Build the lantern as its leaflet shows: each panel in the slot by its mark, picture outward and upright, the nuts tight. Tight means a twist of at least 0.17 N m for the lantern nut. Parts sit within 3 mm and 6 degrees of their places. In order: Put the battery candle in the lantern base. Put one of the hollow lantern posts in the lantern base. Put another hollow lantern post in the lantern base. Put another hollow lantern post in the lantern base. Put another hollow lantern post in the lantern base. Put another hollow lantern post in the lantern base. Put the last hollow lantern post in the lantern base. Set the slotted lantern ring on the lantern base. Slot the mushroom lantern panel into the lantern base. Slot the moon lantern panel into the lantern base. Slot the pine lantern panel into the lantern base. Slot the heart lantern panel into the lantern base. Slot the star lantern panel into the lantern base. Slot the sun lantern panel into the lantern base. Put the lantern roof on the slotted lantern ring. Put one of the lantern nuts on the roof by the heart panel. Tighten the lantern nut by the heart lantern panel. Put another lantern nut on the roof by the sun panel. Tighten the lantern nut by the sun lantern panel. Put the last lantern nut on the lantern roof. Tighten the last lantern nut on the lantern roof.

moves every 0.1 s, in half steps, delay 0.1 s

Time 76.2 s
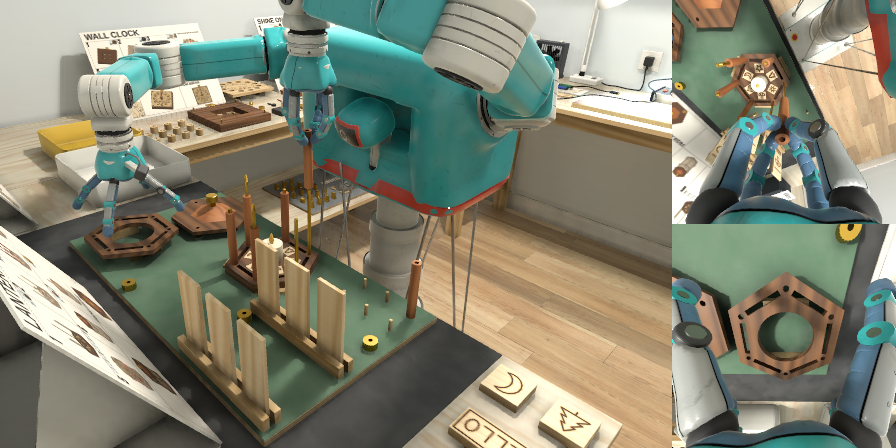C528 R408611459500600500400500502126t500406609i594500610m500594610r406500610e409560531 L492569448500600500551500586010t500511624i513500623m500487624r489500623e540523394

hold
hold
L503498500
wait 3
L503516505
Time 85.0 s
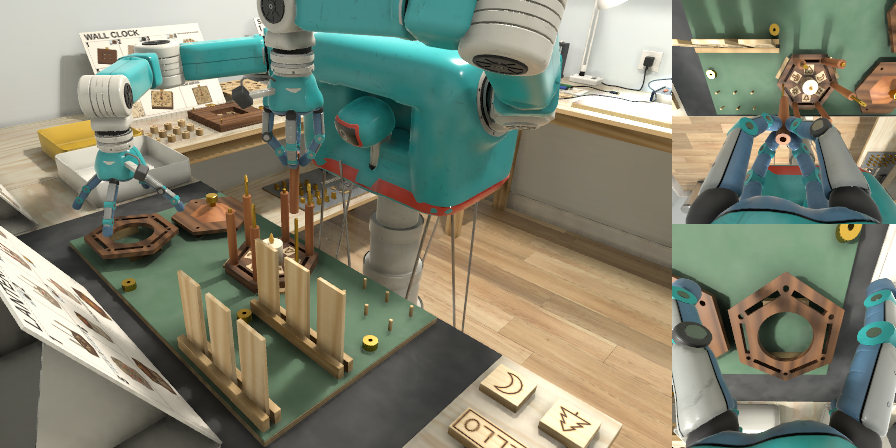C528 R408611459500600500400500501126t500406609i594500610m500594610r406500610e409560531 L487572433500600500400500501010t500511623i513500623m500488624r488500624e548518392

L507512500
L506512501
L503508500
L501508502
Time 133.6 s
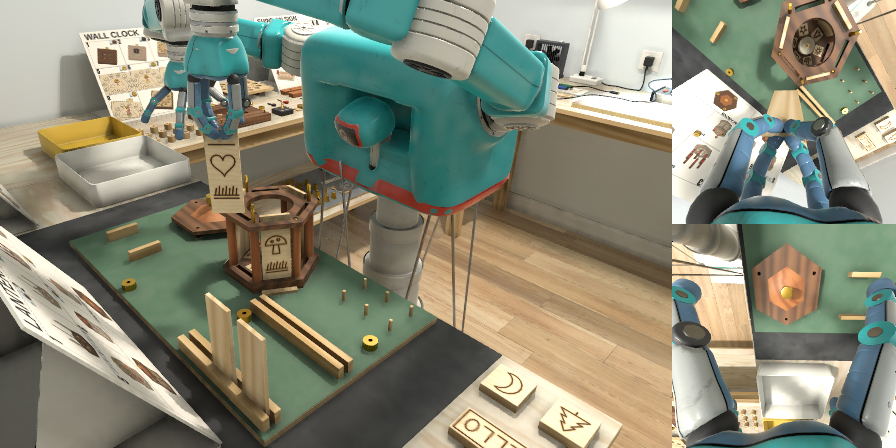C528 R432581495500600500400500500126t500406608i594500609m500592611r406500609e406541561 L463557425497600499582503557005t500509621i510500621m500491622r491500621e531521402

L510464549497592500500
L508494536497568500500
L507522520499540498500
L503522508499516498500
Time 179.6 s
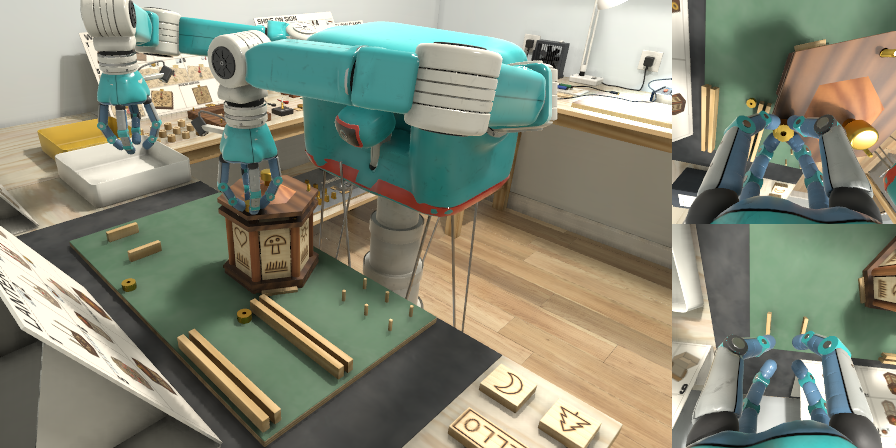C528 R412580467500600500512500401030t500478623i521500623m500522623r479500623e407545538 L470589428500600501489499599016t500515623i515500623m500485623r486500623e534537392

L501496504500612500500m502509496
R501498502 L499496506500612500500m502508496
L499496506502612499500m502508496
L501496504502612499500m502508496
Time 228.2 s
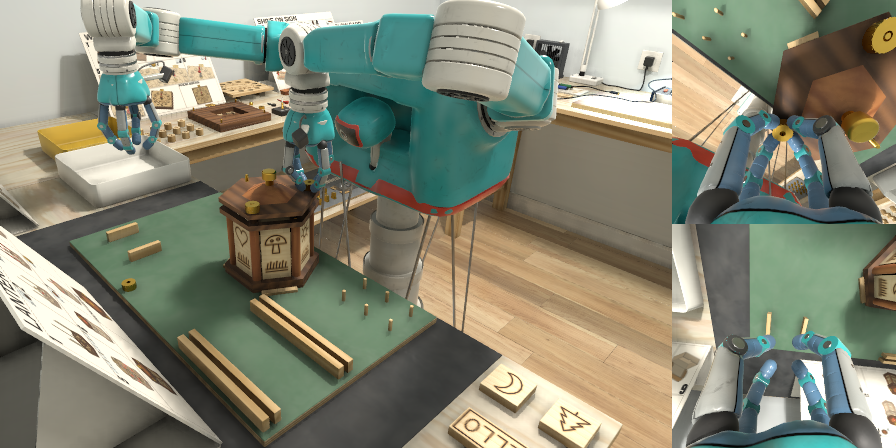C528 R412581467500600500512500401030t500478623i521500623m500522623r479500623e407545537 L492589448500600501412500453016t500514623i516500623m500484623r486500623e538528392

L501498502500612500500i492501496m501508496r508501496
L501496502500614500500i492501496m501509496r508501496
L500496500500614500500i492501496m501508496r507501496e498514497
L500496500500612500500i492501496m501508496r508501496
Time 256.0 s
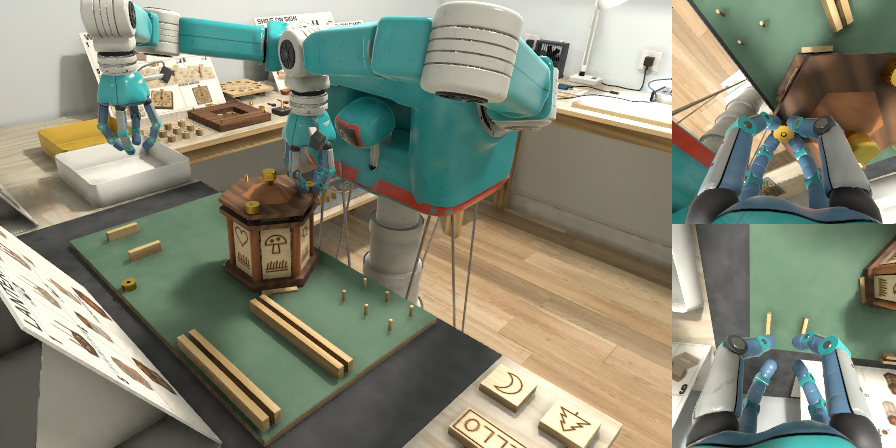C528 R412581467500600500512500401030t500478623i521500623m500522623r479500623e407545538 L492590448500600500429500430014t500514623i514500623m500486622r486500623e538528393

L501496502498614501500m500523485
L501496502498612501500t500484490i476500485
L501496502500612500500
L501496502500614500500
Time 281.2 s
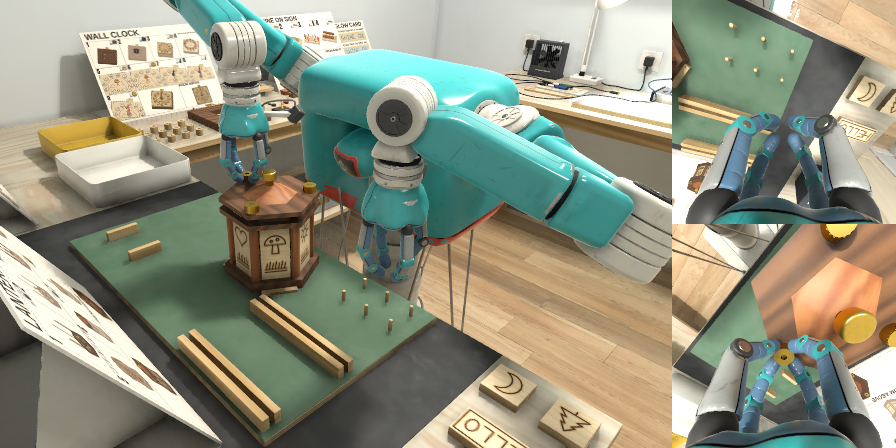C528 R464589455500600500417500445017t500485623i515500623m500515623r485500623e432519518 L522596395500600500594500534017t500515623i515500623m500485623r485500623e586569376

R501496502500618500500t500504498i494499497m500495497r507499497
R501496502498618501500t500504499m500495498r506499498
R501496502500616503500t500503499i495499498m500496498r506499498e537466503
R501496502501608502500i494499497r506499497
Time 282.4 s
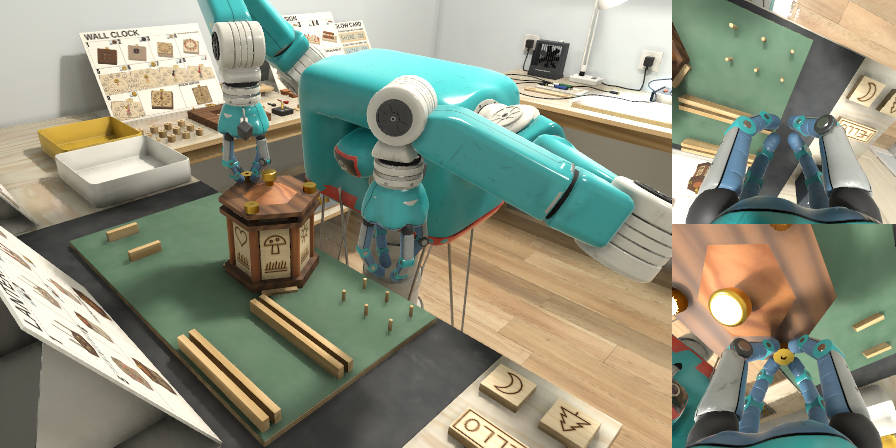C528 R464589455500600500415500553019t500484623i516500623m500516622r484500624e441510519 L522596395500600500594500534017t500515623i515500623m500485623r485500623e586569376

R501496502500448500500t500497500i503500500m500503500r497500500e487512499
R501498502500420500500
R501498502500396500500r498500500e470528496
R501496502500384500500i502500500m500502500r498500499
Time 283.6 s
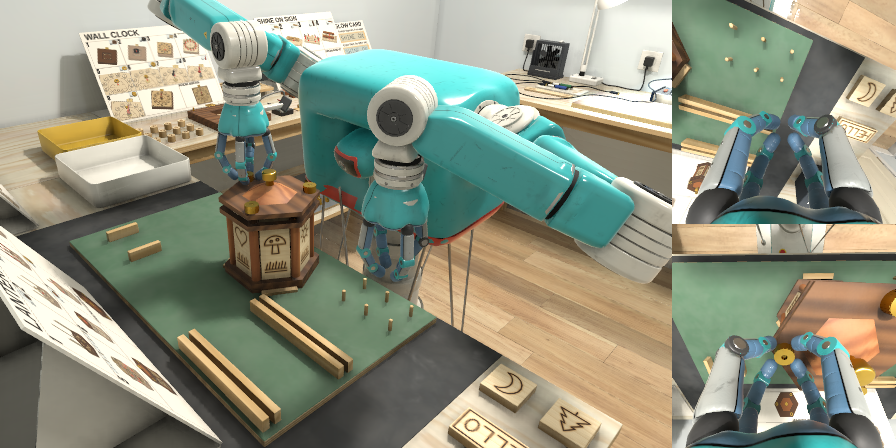C528 R464589455500600499520499402027t500480623i520500623m500520623r480500623e426528516 L521596395500600500594500534017t500515623i515500623m500485623r485500623e586569376

R503496500500382500500e485526496
R501496502500382500500
R501496502500382500500
R501498502500382500500e490526493
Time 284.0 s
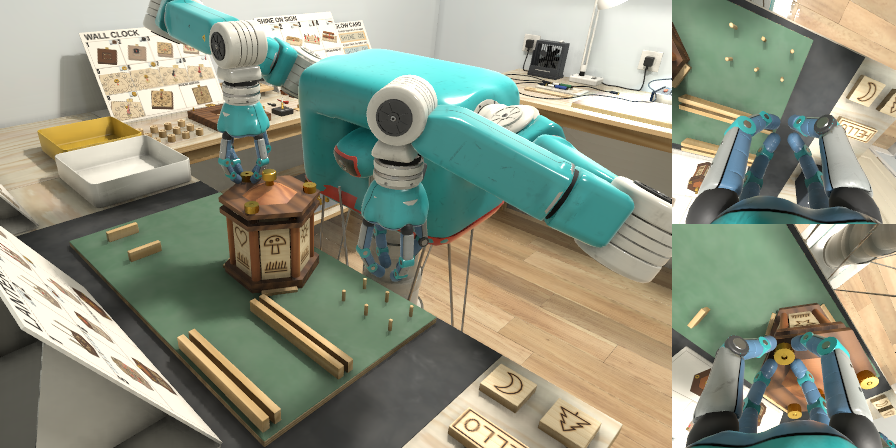C528 R464589455500600499588500453027t500480623i520500623m500520623r480500623e422535515 L521596395500600500594500534017t500515623i515500623m500485623r485500623e586569376

R503498500500382500500
R503496500500382500500
R501496502500382500500e493526493
R501496502500382500500
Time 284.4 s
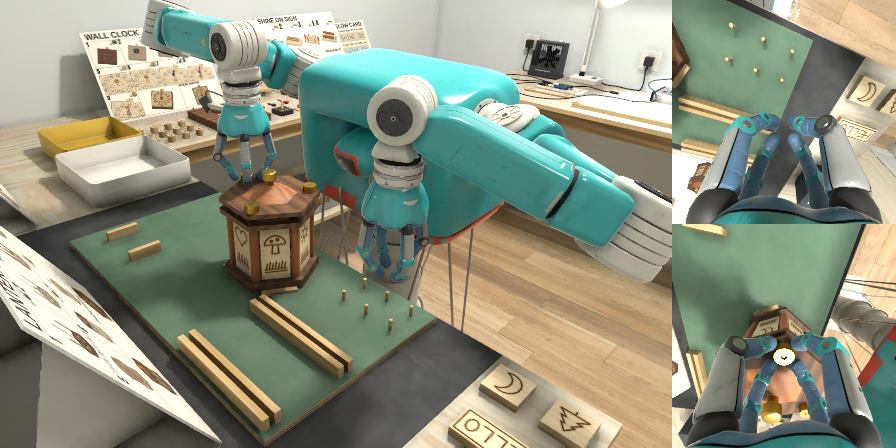C528 R464589455500600499593500538027t500480623i520500623m500520623r480500623e421540513 L521596395500600500594500534017t500515623i515500623m500485623r485500623e586569376

R501496502500382500500e495522493
R501498502500382500500
R501498502500382500500
R501496502500382500500e499520491
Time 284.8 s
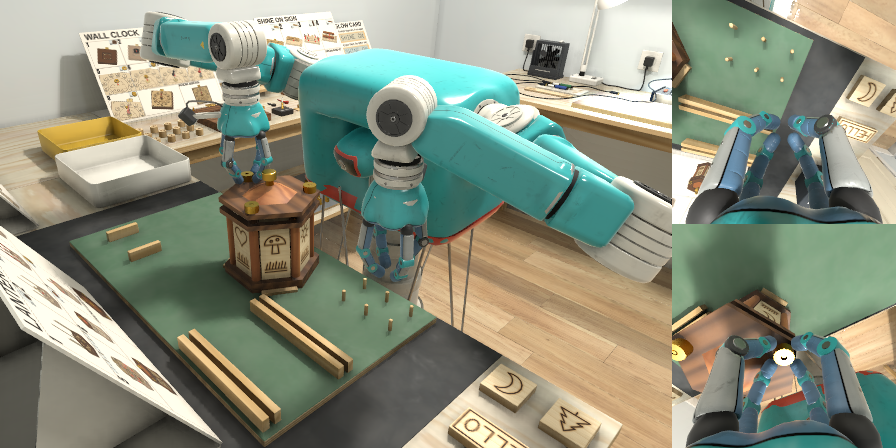C528 R464589455500600500530500595027t500480623i520500623m500520623r480500623e420546512 L521596395500600500594500534017t500515623i515500623m500485623r485500623e586569376

R501496502500390500500
R503496500500430500500
R501498502500474500500
hold
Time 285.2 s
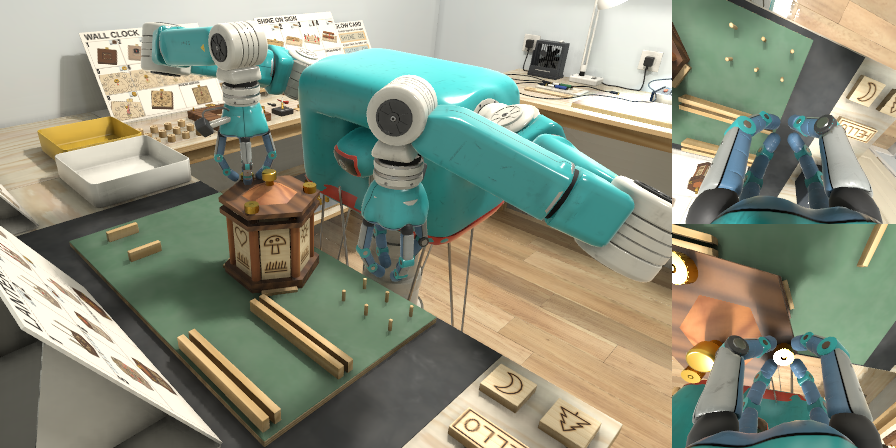C528 R464589455500600500477500597027t500480623i520500623m500520623r480500623e419549511 L521596395500600500594500534017t500515623i515500623m500485623r485500623e586569376

R501496502
Rt500504500i496500500m500495500r505500500
R503496500500506500500m500494500
R501496502500514500500t500504500i496500500r506500499
R501496502500532500500t500504500i495500500m500494499r506500499
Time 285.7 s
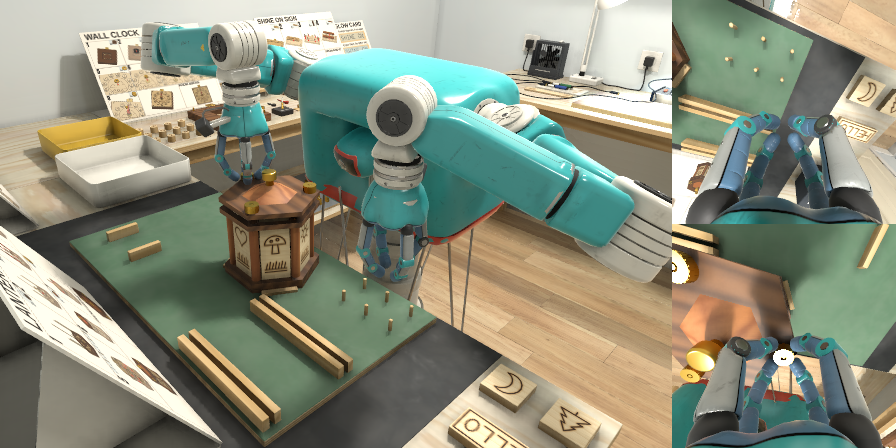C528 R464589455500600500480500598020t500483623i517500623m500516624r483500624e419549511 L521596395500600500594500534017t500515623i515500623m500485623r485500623e586569376

R501496502500552500500t500504500i495500500m500499499r501500499e502484506
R501496502500580500500t500501499i499500499m500496498r502500499
R501498502500604500500t500504498i494500497m500491496r508500497
R501496502500616500500t500504497i493500496m500490495r509500496
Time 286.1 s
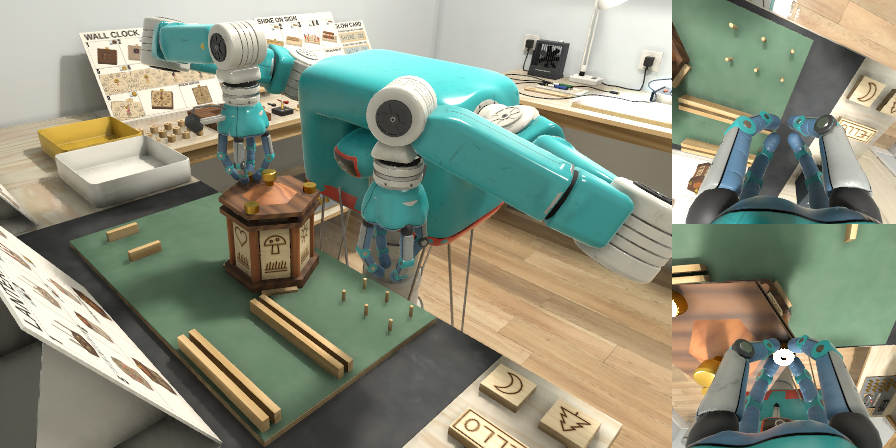C528 R464589456500600500527500596018t500484623i516500623m500516624r484500623e420545512 L521596395500600501594500534017t500515623i515500623m500485623r485500623e586569376

R500496500500618500500t500504498i494500497m500492497r507500497e506472508
R500496500501618502500
R501496502501618502500i494500497
R500496500498620501500t500504498i493500497m500491496r508500496e507474507
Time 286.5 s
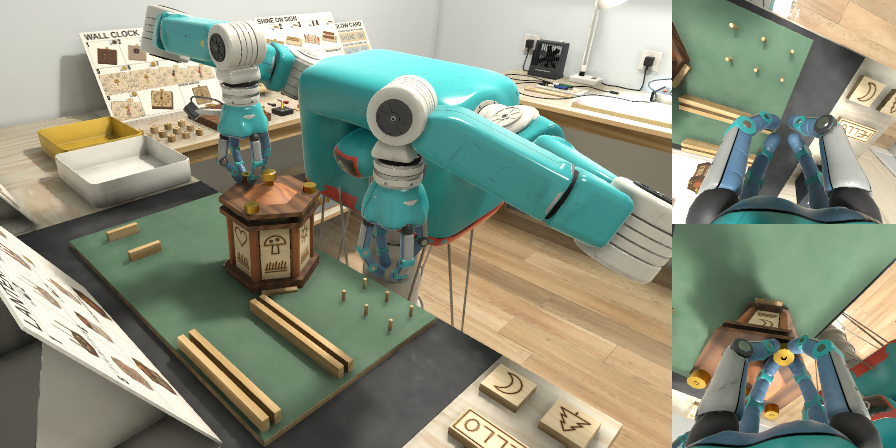C528 R464589455500600500591500541017t500485623i515500623m500515624r485500623e421540513 L522596395500600500594500534017t500515623i515500623m500485623r485500623e586569376

R500496500498620501500t500505498
R501496502500618500500m500490495e510470507
R501496502500618500500i492500496r508500496
R501496502501618502500
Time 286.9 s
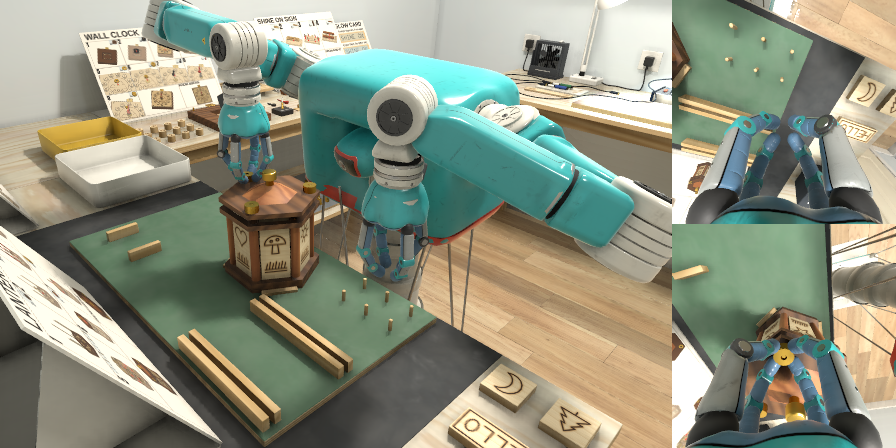C528 R464589455500600499590499456017t500485623i515500623m500515623r485500623e423534515 L521596395500600500594500534017t500515623i515500623m500485623r485500623e586569376

R500496503501618502500e515470507
R500496500500618500500
R501496502500618500500
R500496503500618500500e517468507
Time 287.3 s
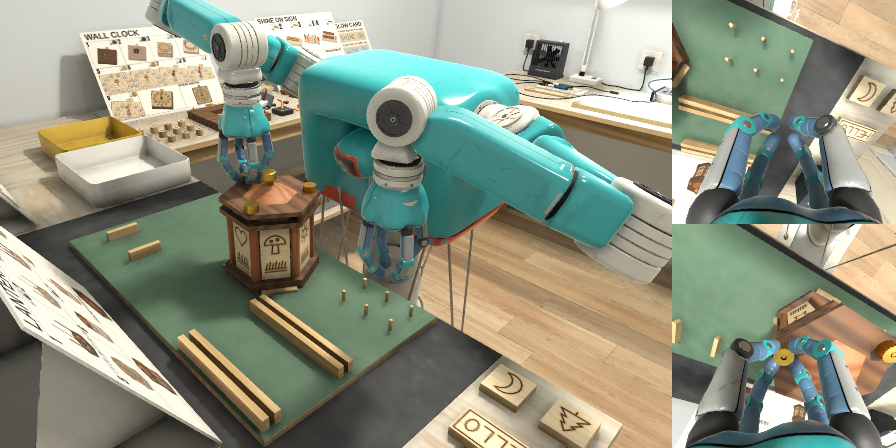C528 R464589455500600499523500403017t500485623i515500623m500514623r485500623e426528516 L522596395500600500594500534017t500515623i515500623m500485623r485500623e586569376

R500496503500618500500
R501496502500620503500
R501496502501618502500e523466505
R501496502500618500500
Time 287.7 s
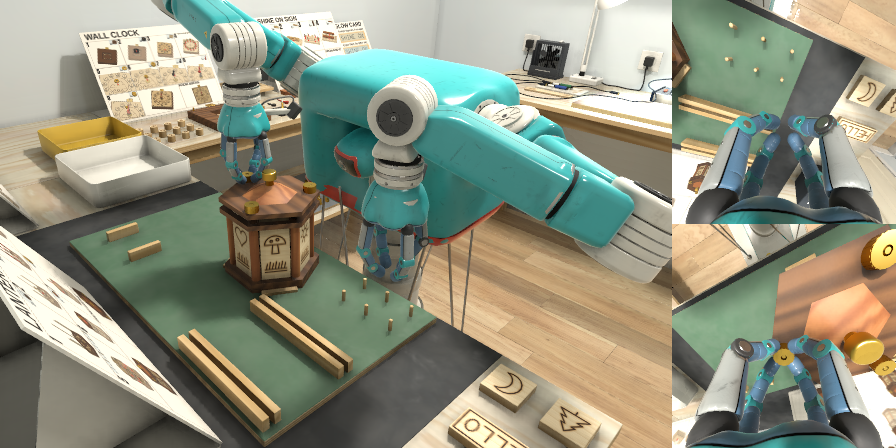C528 R464589455499600500439499421017t500485623i515500623m500514623r485500623e431521517 L521596395500600500594500534017t500515623i515500623m500485623r485500623e586569376

R501496502498618501500
R501496502498618501500e529466506
R501496502500618500500
R501496502500618500500e535466504
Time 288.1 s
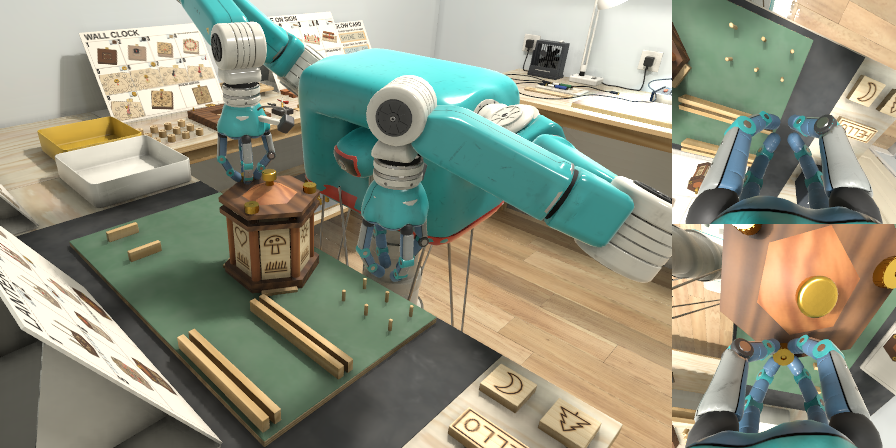C528 R464589455500600500400500496017t500485623i515500623m500514623r485500623e436514518 L521596395500600500594500534017t500515623i515500623m500485623r485500623e586569376

R501496502500610500500
R501496502501570502500
hold
R501496502500504500500
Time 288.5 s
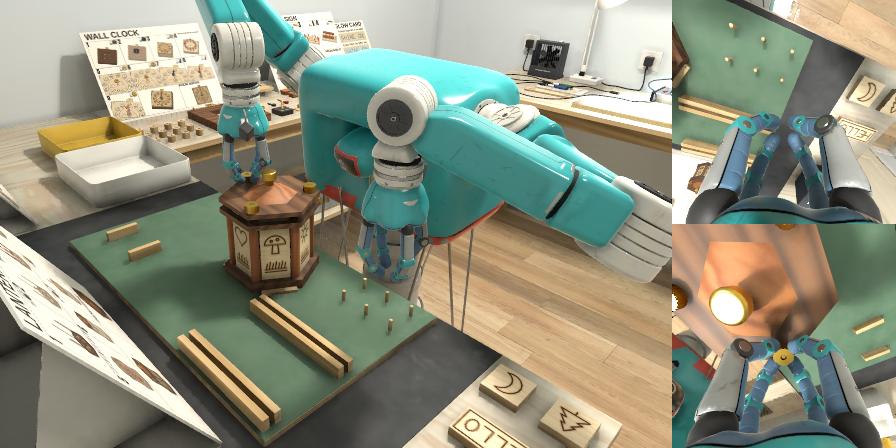C528 R464589455500600500417500556017t500485623i515500623m500514623r485500623e441510519 L522596395500600500594500534017t500515623i515500623m500485623r485500623e586569376

hold
hold
R501496502498494501500t500504498i494500498m500494498r506500498
R501496502500484500500t500501499i498500499m500498499r502500499
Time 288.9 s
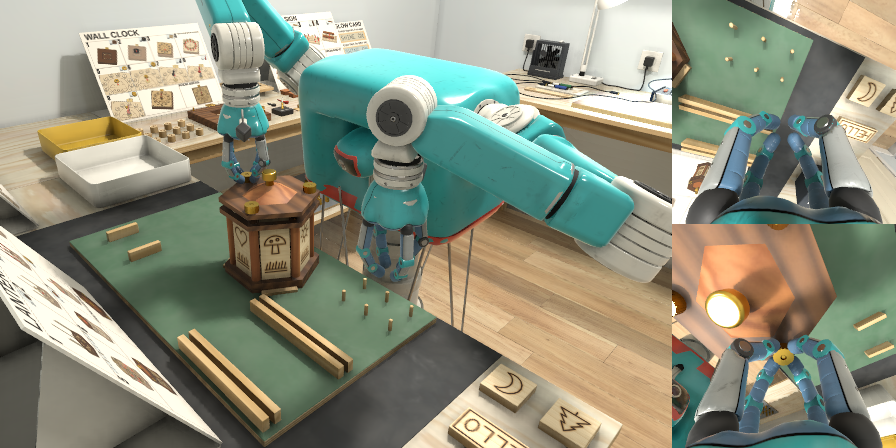C528 R464589455500600500417500556017t500484623i515500623m500514623r485500623e441510519 L521596395500600500594500534017t500515623i515500623m500485623r485500623e586569376

R501496502500468500500t500499500i501500500m500501500r499500500
R500496500500448500500t500498500i502500500m500502500r498500500
R501496502500420500500t500497500i503500500m500503500r497500500e479520498
R501496502500396500500t500497500i503500500r497500500
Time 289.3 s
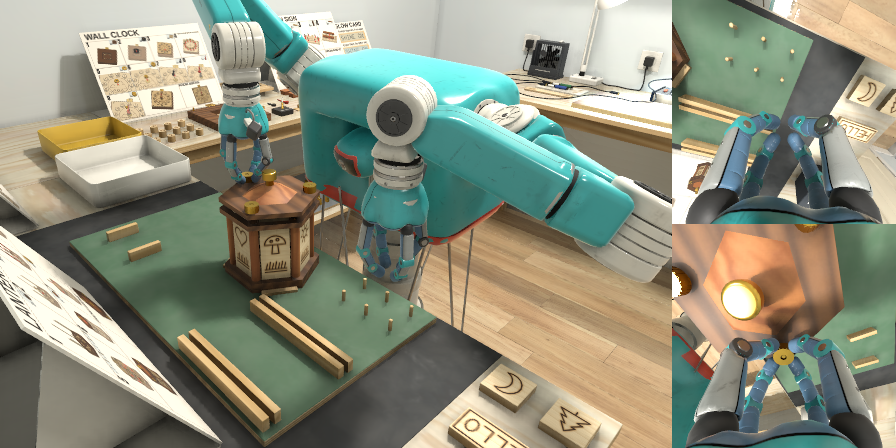C528 R464589455500600500404500528021t500483623i517500623m500516624r483500623e437513518 L521596395500600500594500534017t500515623i515500623m500485623r485500623e586569376

R501496502500384500500i502500500e470530496
R501496502499382498500m500503500
R501498502500382500500i501500500r499500500e474532494
R500498500500382500500
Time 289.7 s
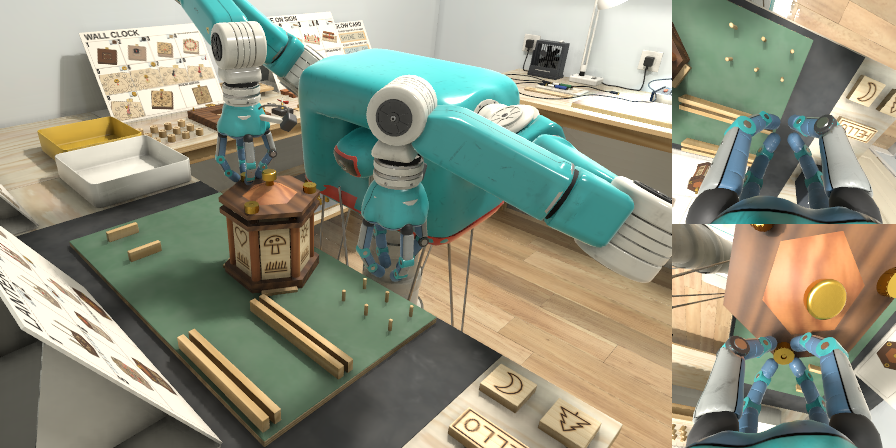C528 R464589456500600499416499446026t500480623i519500623m500519624r481500623e431520518 L521596395500600500594500534017t500515623i515500623m500485623r485500623e586569376

R503496500502382499500e478532493
R501496502502382499500
R501496502500382500500e482528496
R501496502500382500500
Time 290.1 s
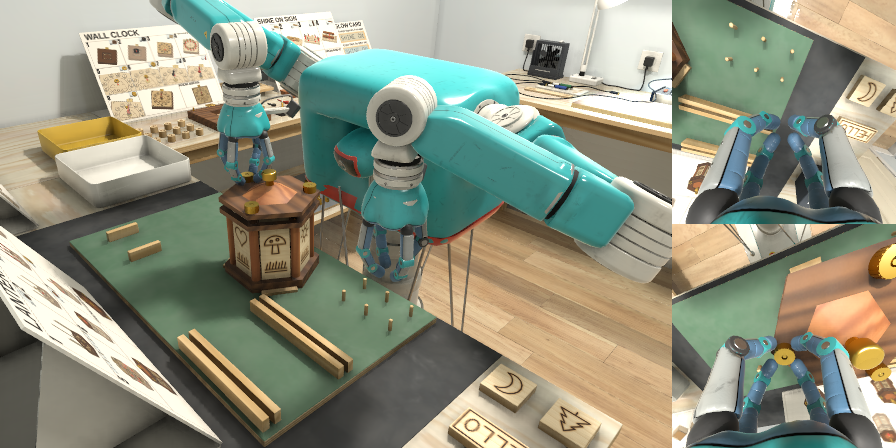C528 R464589456499600500488500401027t500480623i520500623m500520624r480500623e426527516 L521596395500600500594500534017t500515623i515500623m500485623r485500623e586569376

R503496500500382500500e485528493
R503498500499382498500
R500496500499382498500e487528495
R501496502500382500500
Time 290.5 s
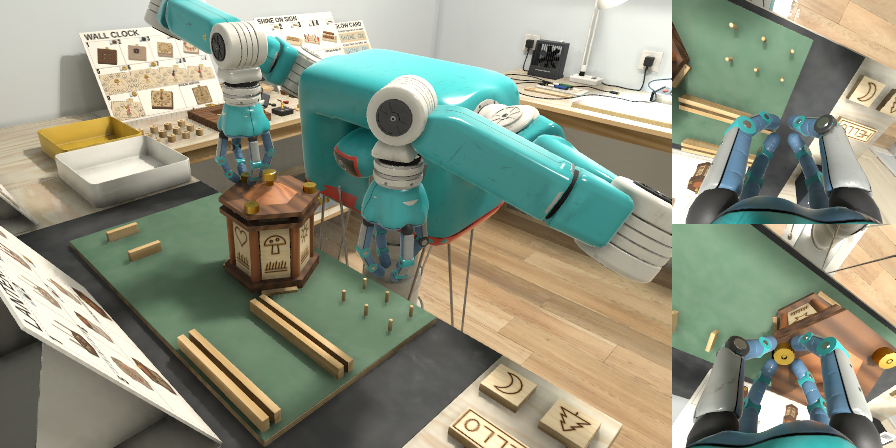C528 R464589455500600499568499427027t500480623i520500623m500520624r480500623e423534515 L521596395500600500594500534017t500515623i515500623m500485623r485500623e586569376

R503496500500382500500
R501498502500382500500e493524493
R501498502500382500500
R503496500500380500500
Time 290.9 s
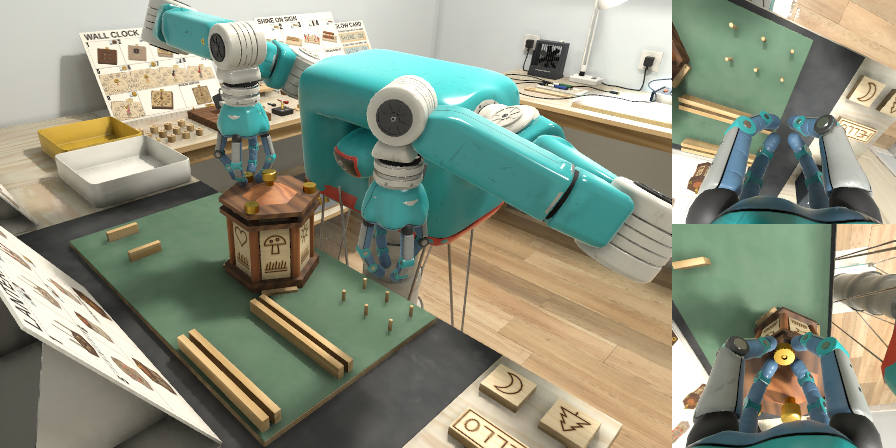C528 R464589455500600499600500506027t500480623i520500623m500520624r480500623e421539514 L521596395500600500594500534017t500515623i515500623m500485623r485500623e586569376

R501496502500380500500e494524492
R501496502500382500500
R501496502500382500500
R503498500499382498500e497522492
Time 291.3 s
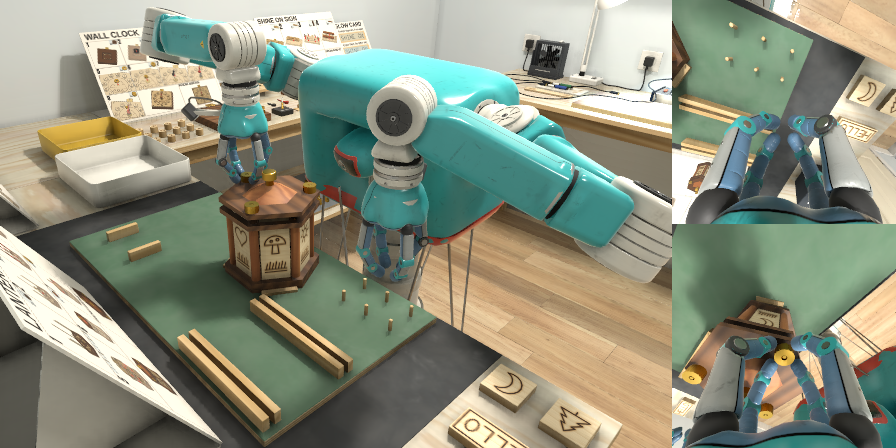C528 R464589455500600500559500581027t500480623i520500623m500520624r480500623e420545512 L521596395500600500594500534017t500515623i515500623m500485623r485500623e586569376

R501496502499382498500
R501496502500390500500
R501496502500430500500
R501498502500474500500
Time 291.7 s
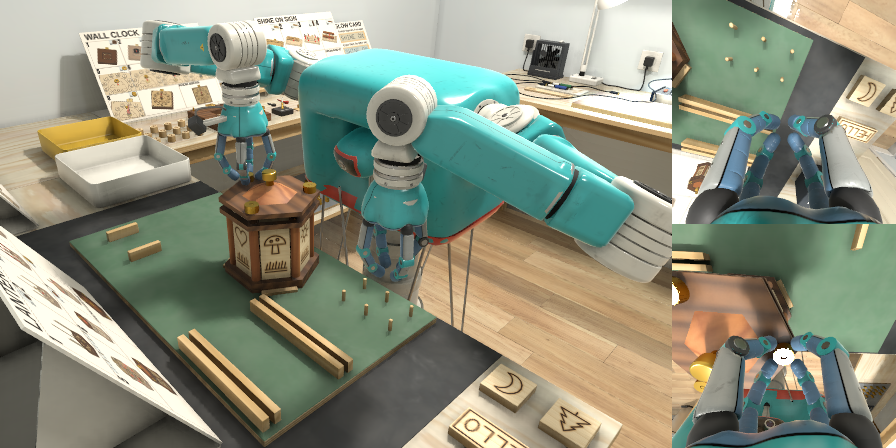C528 R464589455500600500481500598027t500480623i520500623m500520624r480500623e419549510 L521596395500600500594500534017t500515623i515500623m500485623r485500623e586569376

hold
hold
R503496500500506500500t500504500i496500500m500495499r504500500
R501496502500516500500t500505500m500494499r505500500
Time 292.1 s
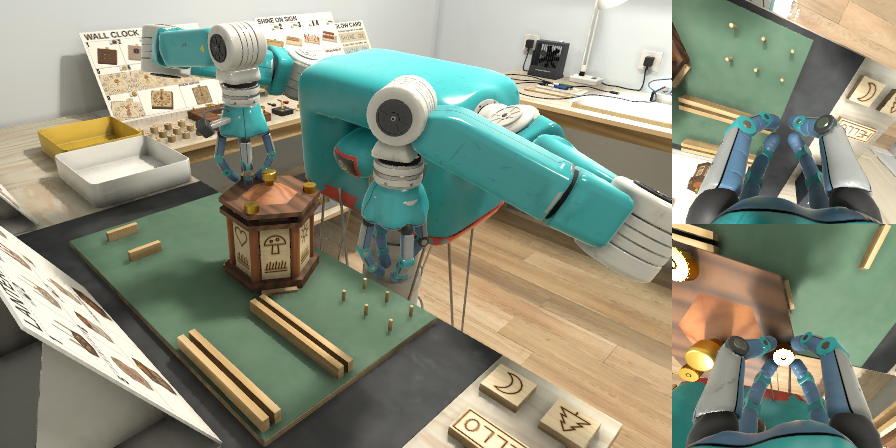C528 R464589455500600500477500597027t500480623i520500623m500520624r480500623e419549510 L521596395500600500594500534017t500515623i515500623m500485623r485500623e586569376

R501496502498532501500t500505500i495500500m500494500r505500500
R501496502498552501500t500505500i495500500m500495500r505500500e500484507
R501496502500580500500t500501500i499500500m500499500r502500500
R501496502500604500500t500504498i495500497m500494497r507500497
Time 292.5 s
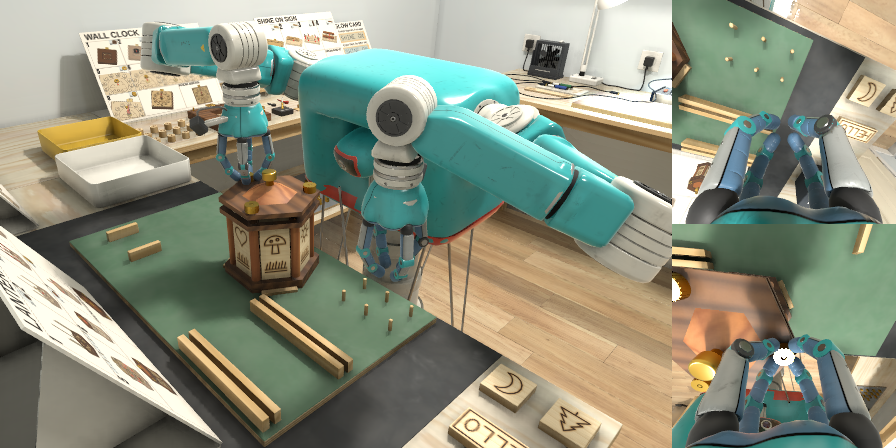C528 R464589455500600499507501600018t500484624i516500624m500516624r484500624e419547511 L521596395500600500594500534017t500515623i515500623m500485623r485500623e586569376

R501498502500616500500t500506496i491500495m500491495r510500495e505476507
R501498502500618500500r509500495
R501496502501618502500
R500496500501620502500i493500497e507472507
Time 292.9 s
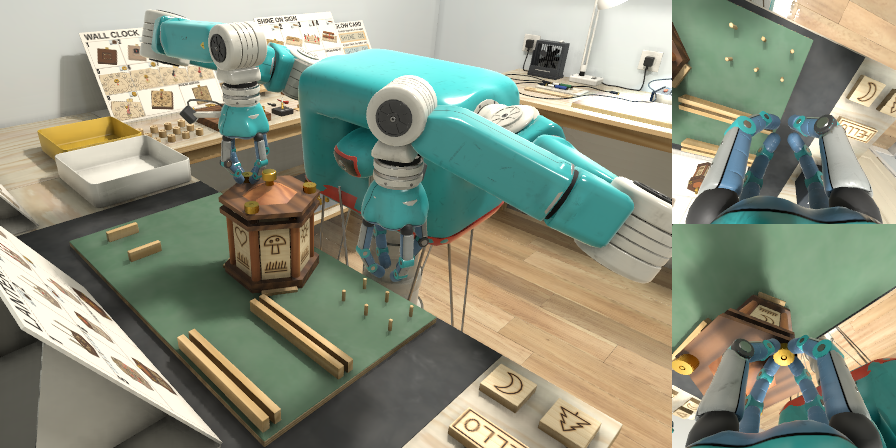C528 R464589455500600499580500560017t500485623i515500623m500515623r485500623e420542513 L522596395500600500594500534017t500515623i515500623m500485623r485500623e586569376

R500496500500620500500
R501496502498618501500
R501496502500618500500e510470507
R501496502500618500500
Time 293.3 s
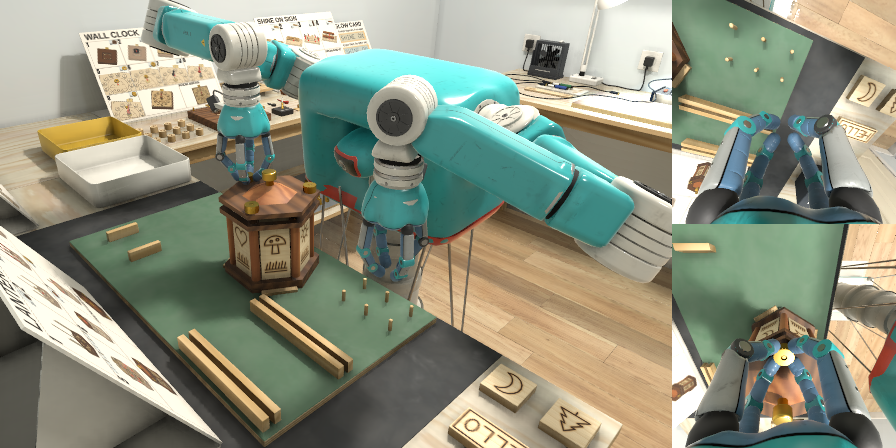C528 R464590455500600499597500477017t500485623i515500623m500515623r485500623e422536514 L521596395500600500594500534017t500515623i515500623m500485623r485500623e586569376

R501496502500620500500
R501496502500618500500e513472505
R501496502501618502500
R501496502501618502500e517466507
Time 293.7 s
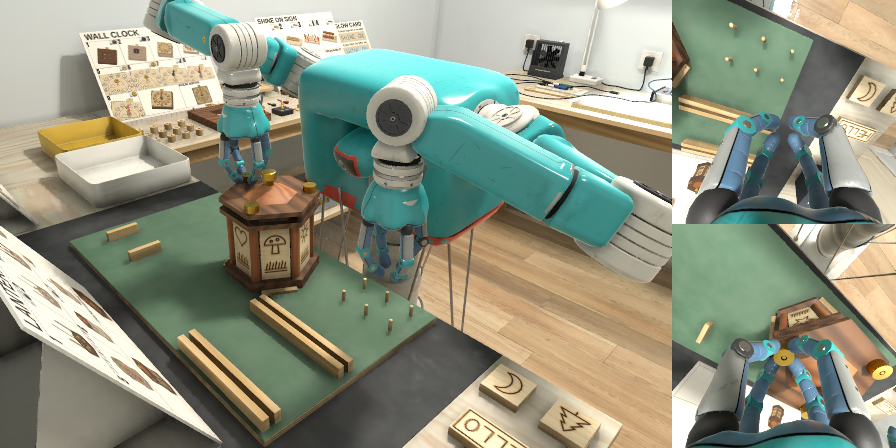C528 R464590455500600499544499410017t500485623i515500623m500515623r485500623e425530516 L521596395500600500594500534017t500515623i515500623m500485623r485500623e586569376

R501496502500618500500
R501496502498618501500
R501496502498620501500e520468508
R501496502500620500500
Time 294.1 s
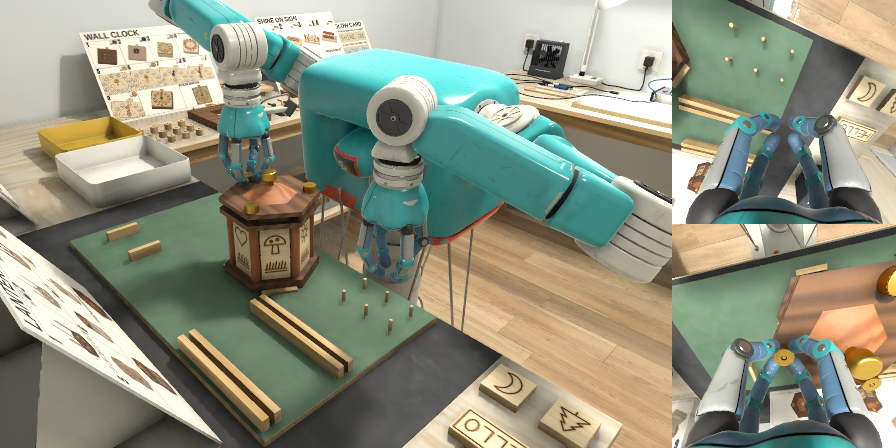C528 R464590455499600499459499409017t500485623i515500623m500515623r485500623e429523517 L521596395500600500594500534017t500515623i515500623m500485623r485500623e586569376

R501496502500618500500
R501496502500618500500e528466505
R501496502501618502500
R501496502501618502500
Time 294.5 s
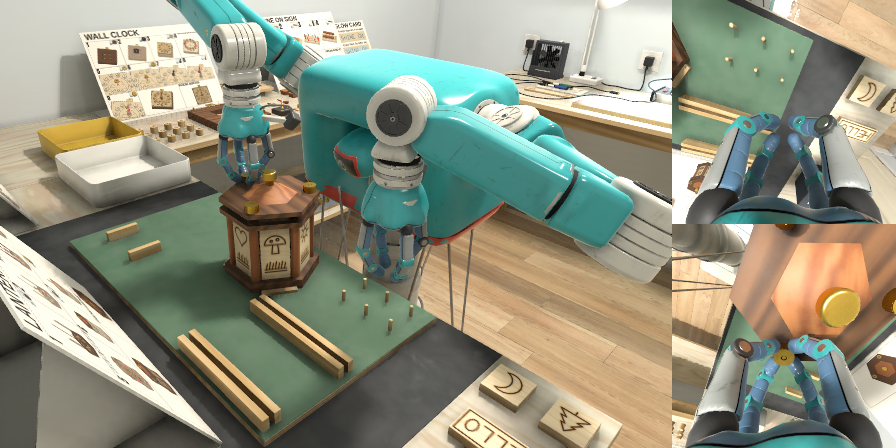C528 R464590455500600500403500474017t500485623i515500623m500515623r485500623e434516518 L521596395500600500594500534017t500515623i515500623m500485623r485500623e586569376

R501496502500618500500e533466506
R500496503498610501500
R501496502500570503500
R500496500500526500500
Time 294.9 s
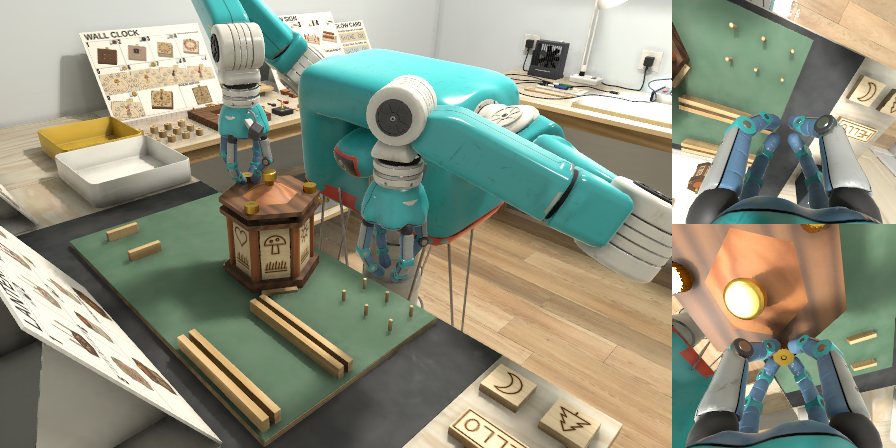C528 R465590455500600500415500552017t500485623i515500623m500515623r485500623e441511519 L522596395500600500594500534017t500515623i515500623m500485623r485500623e586569376

Rt500504498m500493497r506500497
Ri494500497
Rt500504499i495500498m500495498r505500498
R501496502500494500500t500501499i498500499m500498499r502500499
